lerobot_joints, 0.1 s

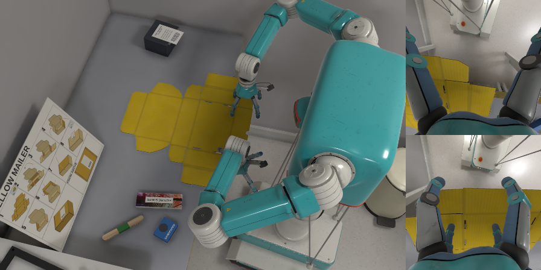R joints 64 48 -83 113 76 -71 21, 343 -154 847, -11 10 -99, 54 84 2, 123, tips 0 -68 124, 68 0 124, 0 68 124, -68 0 124. L joints 57 46 -82 126 63 -76 59, 281 133 845, -5 -12 -99, -84 54 -2, 126, tips 0 104 100, 104 0 100, 0 -104 100, -103 0 102. Torso joints 495. Base. Camera 168 848 2283, 17 -49 -86, -93 -36 2
{"right_j1.pos": 63.6, "right_j2.pos": 47.7, "right_j3.pos": -83.3, "right_j4.pos": 113.3, "right_j5.pos": 76.0, "right_j6.pos": -70.8, "right_j7.pos": 21.1, "right_grip.pos": 97, "right_thumb_x.pos": 0.0, "right_thumb_y.pos": -68.1, "right_thumb_z.pos": 123.6, "right_index_x.pos": 68.0, "right_index_y.pos": 0.0, "right_index_z.pos": 123.7, "right_middle_x.pos": 0.0, "right_middle_y.pos": 68.0, "right_middle_z.pos": 123.7, "right_ring_x.pos": -67.8, "right_ring_y.pos": 0.0, "right_ring_z.pos": 123.6, "left_j1.pos": 56.7, "left_j2.pos": 45.7, "left_j3.pos": -81.5, "left_j4.pos": 126.0, "left_j5.pos": 62.9, "left_j6.pos": -75.7, "left_j7.pos": 59.2, "left_grip.pos": 100, "left_thumb_x.pos": 0.0, "left_thumb_y.pos": 104.4, "left_thumb_z.pos": 99.7, "left_index_x.pos": 103.9, "left_index_y.pos": 0.0, "left_index_z.pos": 100.4, "left_middle_x.pos": 0.0, "left_middle_y.pos": -103.9, "left_middle_z.pos": 100.4, "left_ring_x.pos": -102.8, "left_ring_y.pos": 0.0, "left_ring_z.pos": 101.7, "t1.pos": 494.6, "forward.pos": 0.0, "left.pos": 0.0, "turn_left.pos": 0.0}

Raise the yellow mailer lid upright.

{"right_j1.pos": 64.3, "right_j2.pos": 45.1, "right_j3.pos": -83.4, "right_j4.pos": 111.4, "right_j5.pos": 75.5, "right_j6.pos": -71.5, "right_j7.pos": 22.1, "right_grip.pos": 82, "right_thumb_x.pos": 0.0, "right_thumb_y.pos": -58.1, "right_thumb_z.pos": 122.6, "right_index_x.pos": 57.0, "right_index_y.pos": 0.0, "right_index_z.pos": 122.7, "right_middle_x.pos": 0.0, "right_middle_y.pos": 57.0, "right_middle_z.pos": 122.7, "right_ring_x.pos": -56.8, "right_ring_y.pos": 0.0, "right_ring_z.pos": 122.6, "left_j1.pos": 58.4, "left_j2.pos": 47.4, "left_j3.pos": -81.2, "left_j4.pos": 122.1, "left_j5.pos": 66.2, "left_j6.pos": -74.1, "left_j7.pos": 50.7, "left_grip.pos": 100, "left_thumb_x.pos": 0.0, "left_thumb_y.pos": 105.2, "left_thumb_z.pos": 99.3, "left_index_x.pos": 104.5, "left_index_y.pos": 0.0, "left_index_z.pos": 98.9, "left_middle_x.pos": 0.0, "left_middle_y.pos": -104.5, "left_middle_z.pos": 98.9, "left_ring_x.pos": -104.9, "left_ring_y.pos": 0.0, "left_ring_z.pos": 98.8, "t1.pos": 494.6, "forward.pos": 0.0, "left.pos": 0.0, "turn_left.pos": 0.0}
